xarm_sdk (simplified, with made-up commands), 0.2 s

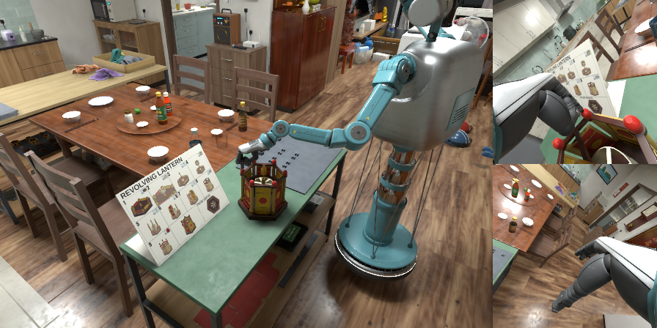R 460 -108 691, 0 0 -100, 100 0 0, 96, tips 15 -12 123, 21 106 124, 4 106 125. L 291 793 210, 11 23 -97, -40 -88 -26, 0, tips 21 -44 80, 17 -46 124, 6 -43 74. Base. Camera -550 1433 927, 65 -51 -55, -62 -79 0
right.set_servo_cartesian([460.2, -107.9, 690.5, -179.8, 0.0, 90.1])
right.set_gripper_position(850)
right.move_thumb(15.0, -12.0, 123.1)
right.move_index(21.2, 105.6, 124.3)
right.move_middle(4.0, 106.3, 125.3)
left.set_servo_cartesian([290.6, 793.2, 210.1, -165.1, -0.2, -24.3])
left.set_gripper_position(0)
left.move_thumb(20.9, -44.1, 80.3)
left.move_index(17.4, -46.5, 124.1)
left.move_middle(5.7, -43.5, 74.5)
base.move(0.0, 0.0, 0.0)

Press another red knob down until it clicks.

right.set_servo_cartesian([459.8, -108.7, 690.8, -179.8, 0.0, 90.1])
left.set_servo_cartesian([295.8, 775.4, 225.7, -165.0, -0.3, -25.9])
left.move_thumb(21.2, -43.8, 79.9)
left.move_index(17.4, -48.4, 125.0)
left.move_middle(5.7, -43.5, 74.4)
base.move(-0.1, 0.2, 0.0)
